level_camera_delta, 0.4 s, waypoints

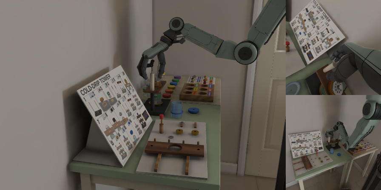R 43 326 1344, -3 100 0, -96 -3 -27, 54, tips 19 20 149, 31 93 150, 8 94 150, -13 49 79. Base. Camera 529, 0 30 95, 100 1 0

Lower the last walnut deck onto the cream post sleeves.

R501439495500499499531t500483500i500516500m500515500r500500500 B500500500
